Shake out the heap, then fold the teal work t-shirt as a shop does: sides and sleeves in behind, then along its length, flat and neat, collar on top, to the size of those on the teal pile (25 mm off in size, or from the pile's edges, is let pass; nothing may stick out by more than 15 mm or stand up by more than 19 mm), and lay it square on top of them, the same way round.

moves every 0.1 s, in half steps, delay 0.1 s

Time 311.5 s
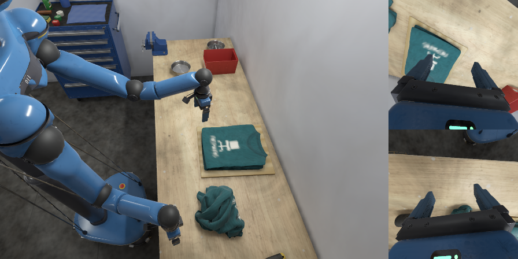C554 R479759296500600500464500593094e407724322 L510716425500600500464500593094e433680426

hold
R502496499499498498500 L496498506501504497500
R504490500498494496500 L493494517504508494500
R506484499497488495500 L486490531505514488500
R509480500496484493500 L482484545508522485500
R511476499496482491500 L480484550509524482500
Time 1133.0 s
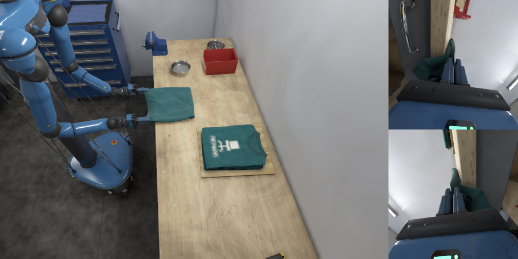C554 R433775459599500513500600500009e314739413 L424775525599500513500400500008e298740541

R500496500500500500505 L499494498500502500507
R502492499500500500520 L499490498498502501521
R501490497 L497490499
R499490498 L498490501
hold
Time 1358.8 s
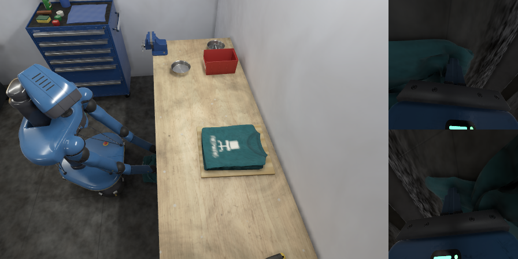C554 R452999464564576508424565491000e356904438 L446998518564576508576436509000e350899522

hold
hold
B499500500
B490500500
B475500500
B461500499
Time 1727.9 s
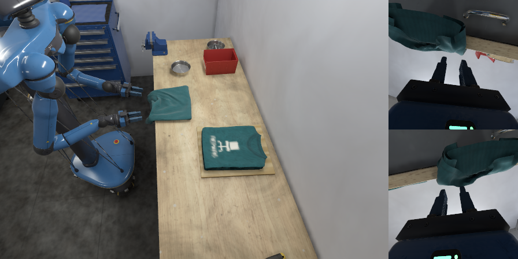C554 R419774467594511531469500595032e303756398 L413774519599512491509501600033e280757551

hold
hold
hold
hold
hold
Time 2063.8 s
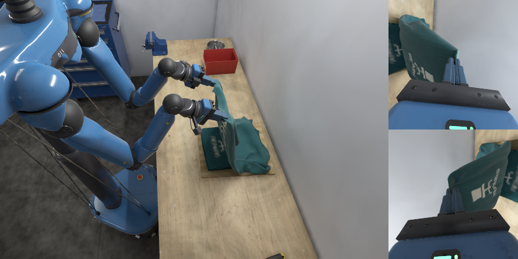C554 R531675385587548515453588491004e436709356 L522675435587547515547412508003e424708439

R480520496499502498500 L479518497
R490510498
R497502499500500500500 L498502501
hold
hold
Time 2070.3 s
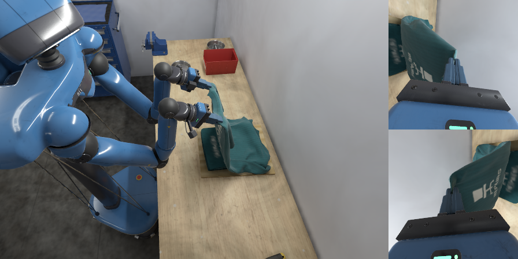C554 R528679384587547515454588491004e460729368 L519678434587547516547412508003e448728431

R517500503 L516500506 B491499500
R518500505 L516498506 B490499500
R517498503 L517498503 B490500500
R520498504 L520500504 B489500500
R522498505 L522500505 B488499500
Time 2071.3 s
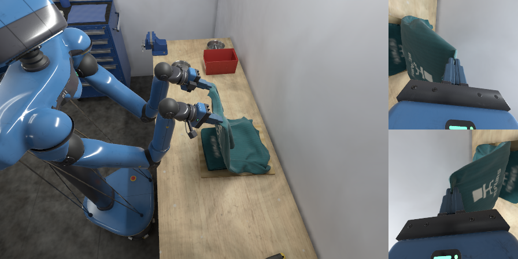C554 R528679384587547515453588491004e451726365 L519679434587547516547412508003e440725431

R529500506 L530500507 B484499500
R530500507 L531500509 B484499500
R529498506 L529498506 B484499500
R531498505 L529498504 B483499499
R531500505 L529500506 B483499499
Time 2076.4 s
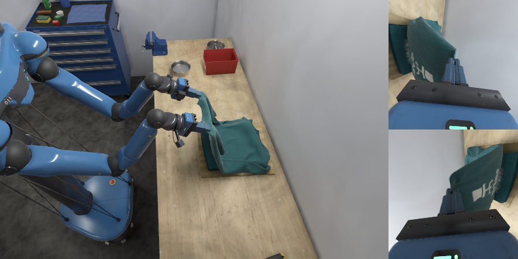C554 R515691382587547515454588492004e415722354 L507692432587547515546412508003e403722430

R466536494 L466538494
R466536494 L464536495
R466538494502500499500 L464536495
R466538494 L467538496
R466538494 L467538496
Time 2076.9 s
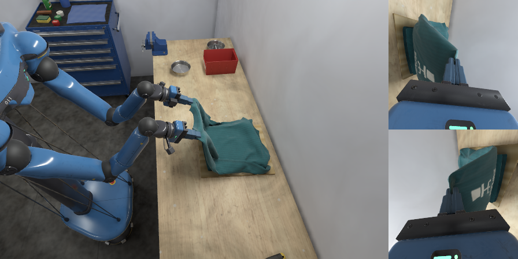C554 R506702380587546515454589492004e405732352 L497702430587547515546412508003e393732429

R466536494 L466536494501498497500
R466536494 L466536494
R466536494 L466536494
R467536496499500498500 L466536494
R467536496501500497500 L467538496500500500500
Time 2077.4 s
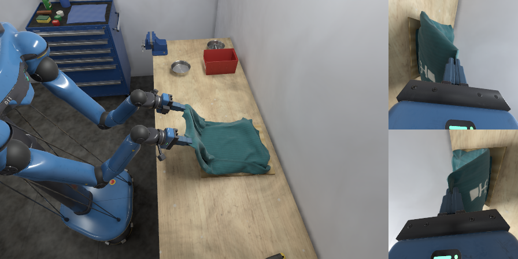C554 R497712379587546515455589492004e393740348 L488712429588546515545411508003e381740430

R466538494 L467538496
R465536492 L466536494501500497500
R466538494499500498500 L466536494
R466538494 L466538494
R466538494 L467538496
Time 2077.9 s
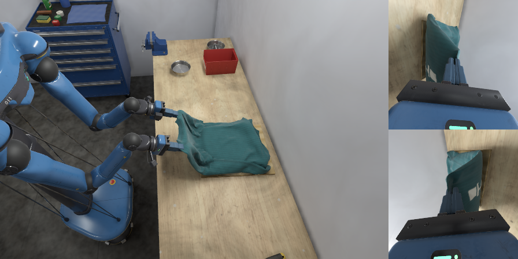C554 R487723377588544516456590492004e380747343 L479723427588545515544410507003e367747431

R469538495 L467538496499500498500
R469538495501500497500 L469536495
R468538493500500496500 L469538495501500497500
R468538493500502496500 L467538496502500495500
R469538495500502496500 L467538496502500495500
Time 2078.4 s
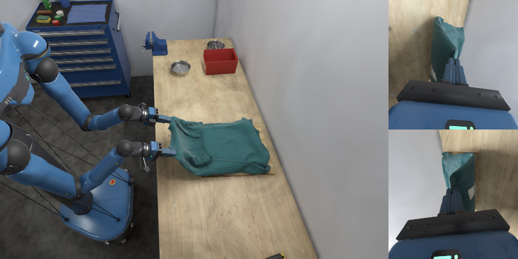C554 R478734376589542516458591493004e366751338 L470734426589543515542410507003e353751433

R467536496502500495500 L469538495500500496500
R469538495 L469538495500500496500
R469538495500500496500 L469538495502500495500
R469538495500500496500 L469538495
R469540495502500495500 L469538495500500496500
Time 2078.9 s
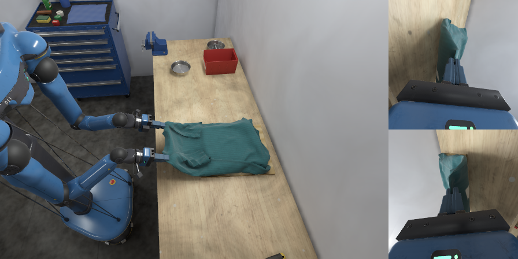C554 R470744375591538516462592493004e352752331 L461744424591538516538408506003e338752437

R471540494502500495500 L469540495500500496500
R471538494500500496500 L471538494500500496500
R476530496 L476530496501500497500
R483520497501500497500 L484522499501500497500
R493510499 L493512499
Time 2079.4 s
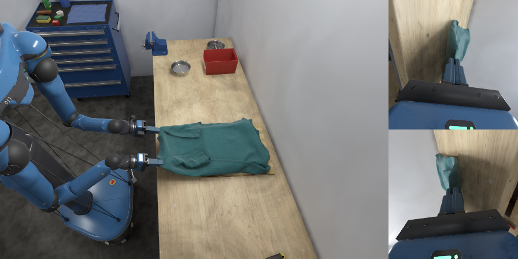C554 R462754373592535516466594494004e341751325 L454754423593535516534406506003e327752441

R497504499
hold
hold
hold
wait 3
R500502500 L498502501
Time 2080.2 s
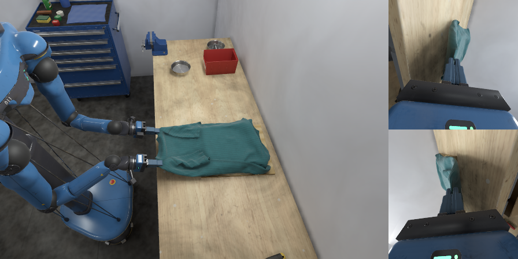C554 R461755373593534516466594495004e340751324 L453755423593534515534406506003e326751442

R499506498499500498500 L497506499
R497508499 L497508499501498497500
R497510499 L496510500
R497510499501502497500 L496510500501500497500
R497510499 L496510500
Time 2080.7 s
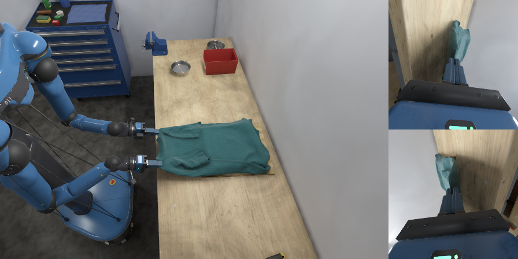C554 R461757373593533516467594494004e339751323 L453757423593533516532406506003e325751442

R496510500501500497500 L496510500501500497500
R496508500 L496510500
R496508497499500498500 L497510499
R496510497499500498500 L497508499501500497500
R497510499501500497500 L496508500
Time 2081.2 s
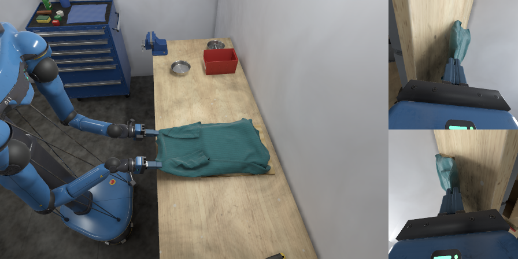C554 R460760373594531516469595495004e338751322 L452760423594531516531405505003e323751443

R496510500501500497500 L496510500501500497500
R496510500 L496510500
R497508499501500497500 L496508500501500497500
R496508497 L496510500
R495510498499502498500 L496510500499500498500
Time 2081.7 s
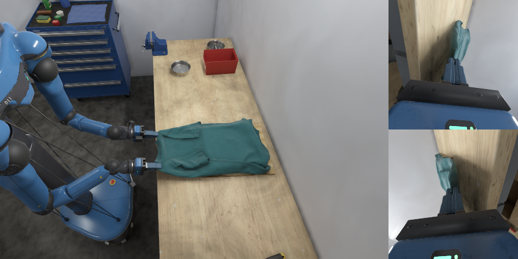C554 R459763373594529517471596495004e336750321 L451762423594529516528404504003e322751444

R496510500498502496500 L496510500499500498500
R496510500500500496500 L496508500501498497500
R495510498 L496508500501498497500
R496508497 L496510500501500497500
R496508497501500497500 L496510500501500497500
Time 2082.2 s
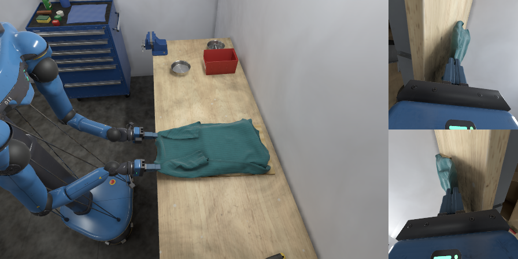C554 R458765373595527516473596495004e335750320 L450765423595527517527404505003e321751444

R495508498 L496508500
R496508500 L496508500501500497500
R496510500499500498500 L495510498
R495510498500502496500 L493510499501500497500
R495508498 L494508501
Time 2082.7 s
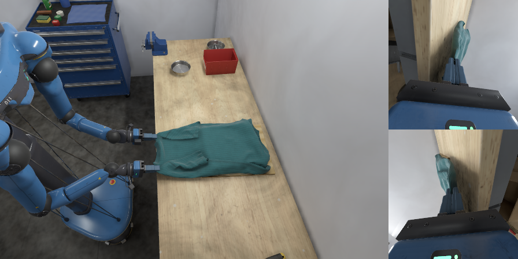C554 R457768372595525516475597495004e334750319 L448768422595525517525403504003e319750445

R496508500501500497500 L494508501499500498500
R495508498 L496508500
R495508498499500498500 L496510500501500497500
R495510498499500498500 L495508498
R495508498501500497500 L493508499501498497500
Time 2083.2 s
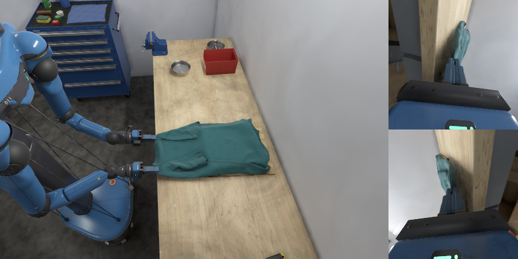C554 R456771372596523516477597496004e333749318 L447771422596523516523403504003e318750446

R493508499 L494508501501498497500
R493508499501500497500 L494508501501500497500
R495508498 L493508499
R495508498501500497500 L493508499499500498500
R493508499 L494508501501500497500
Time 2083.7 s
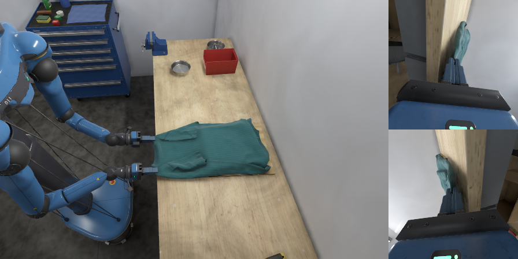C554 R454773372596521517479598496004e332749317 L445773422596521517521402503003e318750447

R493508499499502498500 L494508501501500497500
R493508499499502498500 L493508499
R493508499501500497500 L493508499501500497500
R495508498501500497500 L493508499
R495508498501500497500 L493508499501500497500
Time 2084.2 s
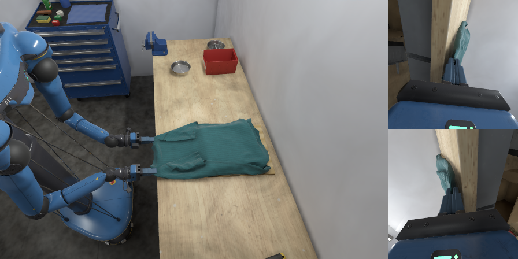C554 R452776372597519517481598497004e332749316 L444775422597519517519402503003e317750447

R493506499501500497500 L493508499
R493506499 L494506501499498498500
R497504499499500498500
R499500498
L500500500
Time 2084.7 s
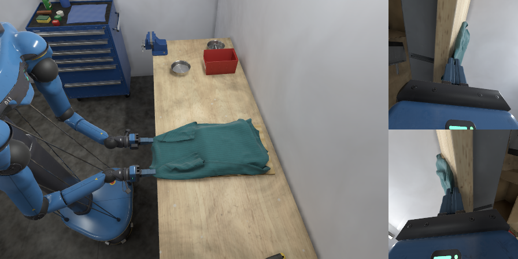C554 R451777372597517517483598497004e331749316 L442777422597518517517402503003e316749448

hold
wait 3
R498500501500502500510 L497498499500502500510
R497498499500502500517 L497498499500502500518
R496498500 L496500500
R496498500
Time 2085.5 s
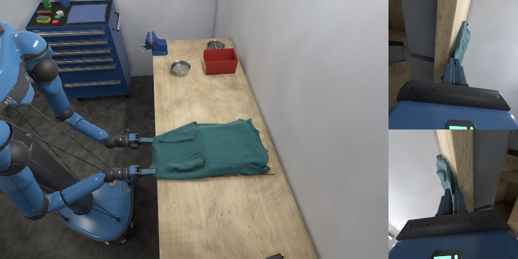C554 R451777371597518516483598497017e331749315 L442777422597518516518402503003e316749448

hold
R497500499 L497498499
R486500498 L486498498
R473500495500500500505 L474500497500500500505
R468498493 L469500495
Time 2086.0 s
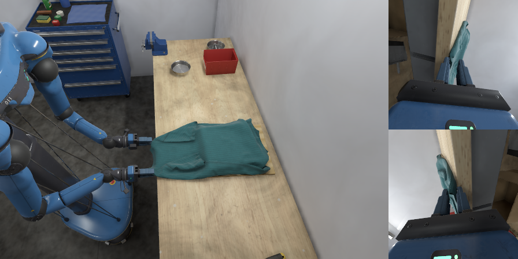C554 R447777371597518516483598497021e330748313 L439777421597518516518402503026e314748450

R468498493502500499507 L468498493
R468500493 L469498495
R471500496 L471500496
R483500497 L481502498
L494500501502500499503
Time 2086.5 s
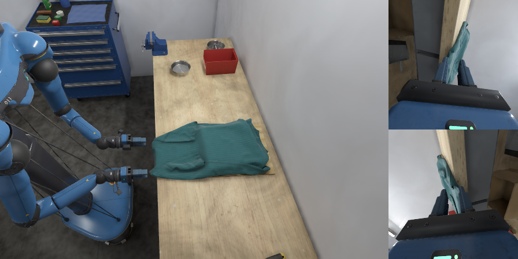C554 R440777370597517516483598498028e327746307 L431777420597518516517402503026e312747455

hold
L502500499
hold
hold
hold
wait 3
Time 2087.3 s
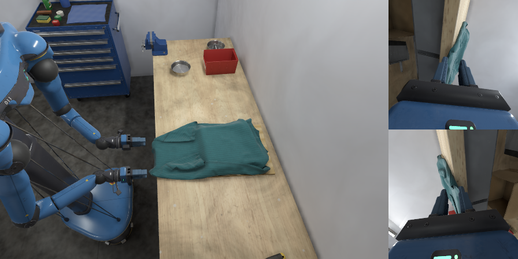C554 R440777369597517516483599498028e327745307 L431777420597517517517401502029e311747456

R501484497497500504505 L500486500497500504504
R501468493497500508515 L500470500497500508514
R500454491498500514500 L498452501497500512500
R502444490497500517522 L498442501497500517522
R503440492497498517500 L501440502495500518500
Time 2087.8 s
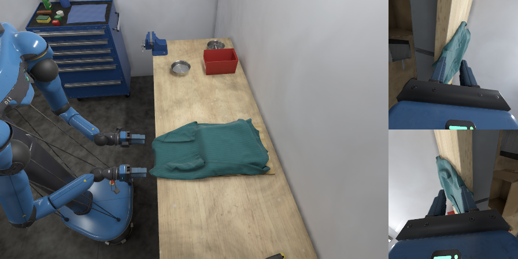C554 R440769368596525516475597496045e325745306 L431769420596525516524403504041e310746456

R506442495497498517506 L505444502495500518508
R518446500497500517500 L515446504497500517500
R528448502497500517506 L526446507499500516506
R537448502497500517500 L536448509499500516500
R545450505497500517506 L543450510497500517506
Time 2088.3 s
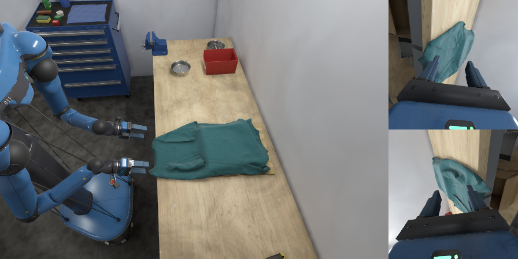C554 R444754367590541515460591493062e326747312 L435754421590541515540409507063e313748451

R552452506497500517500 L550452511497500517500
R554454505496500515507 L553454512497500517506
R553456503496500515500 L553456512497500517500
R553458503497500517500 L551456513498500514503
R553460503500500518500 L548460512496500515500
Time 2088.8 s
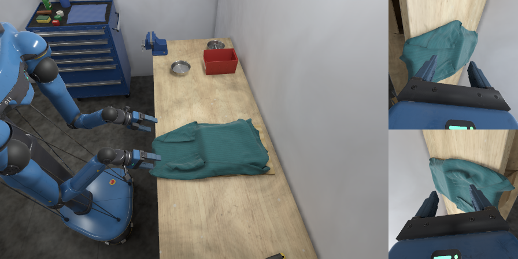C554 R458741368583554514446584490075e347752328 L449741425583555513554416510078e334752438

R550462502500500518505 L548462512493500517503
R550464502500500518500 L551464513493500517500
R553466503502500519503 L552466515492500515503
R556468501504500518500 L553468517492500515500
R555470502502500517500 L553470517493500517500
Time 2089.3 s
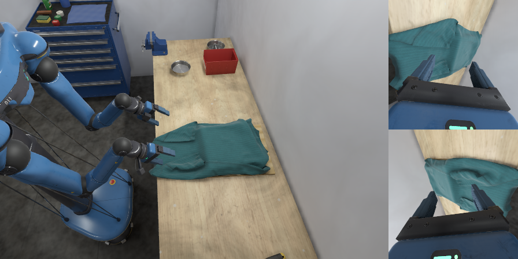C554 R475730369571569516431572491083e380747341 L464730429572569508567427515084e366747433

R546476502500500513500 L542476513494500514500
R531484500503500510500 L529484510495500509500
R513490500 L515492504
R502494499500500500500 L503496501
hold
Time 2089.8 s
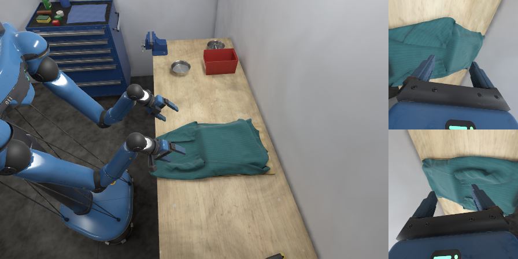C554 R482727370565574516426567492083e392742344 L472727431567574506572433517084e378742433

hold
hold
B502500500
B507500500
B512500500
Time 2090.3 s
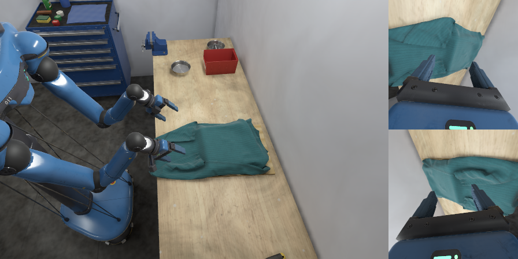C554 R482727370565574516426567492083e392742344 L472727431567574506572433517084e378742433

R504502500 B516499500
B520499500
B524499500
B526499500
B529499500
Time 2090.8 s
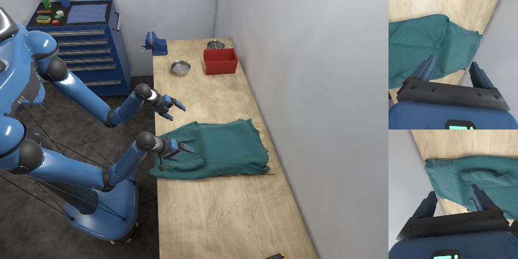C554 R493727371565574516426567492083e402742345 L482727432567574506572433517084e388742434

B532499500
B534499501
B534499501
B535499500
B534499500
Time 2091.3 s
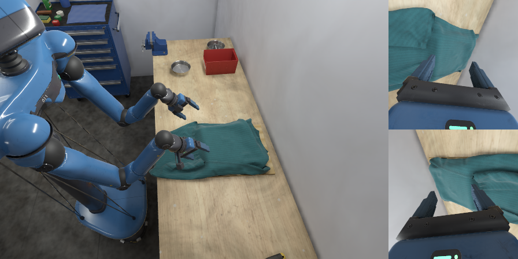C554 R511727373565574516426567492083e419742347 L501727435567574506572433518084e405742436

B534499500
B532499500
B530499500
B527499500
B524499500
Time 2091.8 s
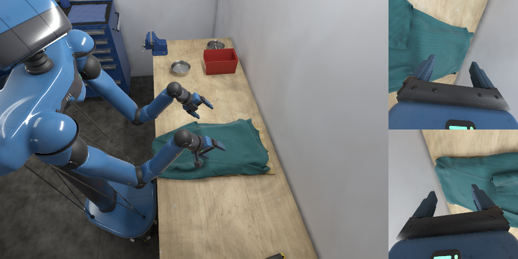C554 R529727375565574516426567492083e437742349 L518727437567574506572433518084e423742438

B520500500
B516500500
B512500500
B508500500
hold
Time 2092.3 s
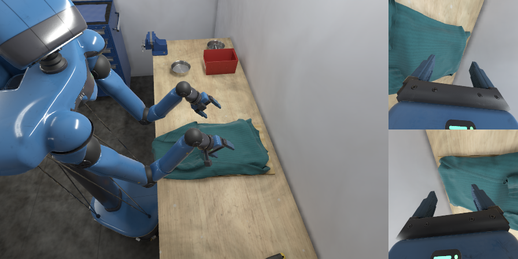C554 R538727376565574516426567491083e448742350 L528727438567574506572433518084e434742440

hold
hold
hold
hold
hold
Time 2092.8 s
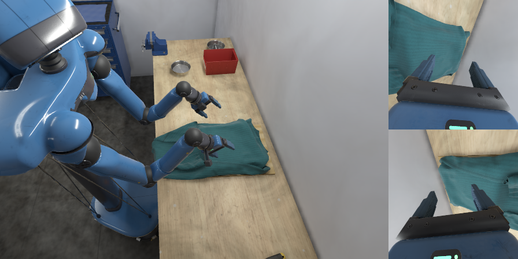C554 R538727376565574516426567492083e448742350 L527727438567574506572433518084e434742440

R504500500505506502500 L504500505496496500500
R508498498508512503497 L506498508491490500496
R513498496513520505500 L511498513485484501500
R520498495518526505500 L517498516481478502493
R524498495521528506500 L520498519481476502500
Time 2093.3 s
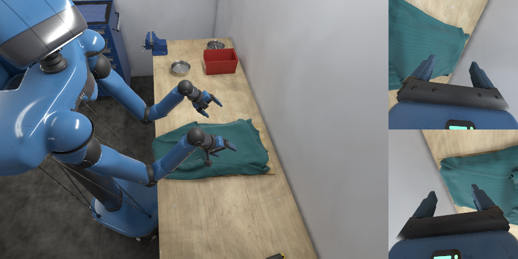C554 R541727376565575515424565506080e450741351 L530727440566575506570436530084e436741441

R525498497521528506494 L522498518480478501496
R527498496519528506500 L523498520479478502500
R527498496519528506497 L523496520479478502496
R530498497521528506500 L525496519480478501500
R531496496521528506497 L528496520480478501500
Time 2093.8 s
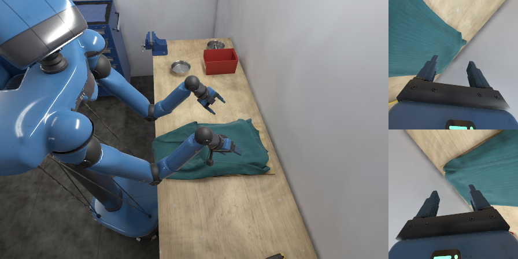C554 R548726375564576512427556538071e455738351 L536726445564577505562445556070e442738443

R531496496519528506500 L529498519481478502500
R533496495519528506496 L529498519481476502494
R536498496521526506500 L530498521479476502500
R536498496521526506496 L532498520479476502496
R537496498521526507500 L534498519479476502500
